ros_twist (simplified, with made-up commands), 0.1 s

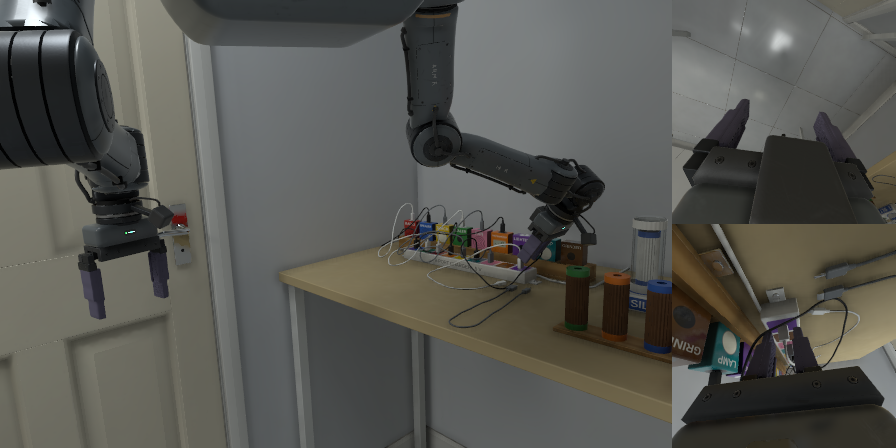R 240 -633 68, 55 16 -82, -28 96 0, 27. L 160 241 143, 0 0 -100, 50 -87 0, 94. Base. Camera -629 213 375, 91 -37 -18, -39 -92 -6

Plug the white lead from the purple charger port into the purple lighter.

right_twist: {linear: {x: -0.031, y: 0.023, z: 0.141}, angular: {x: -0.75, y: 0.49, z: 0.34}}
right_gripper: {position: 0.027}
left_twist: {linear: {x: 0.000, y: 0.000, z: 0.000}, angular: {x: 0.00, y: 0.00, z: 0.00}}
left_gripper: {position: 0.094}
cmd_vel: {linear: {x: 0.000, y: 0.000}, angular: {z: 0.00}}
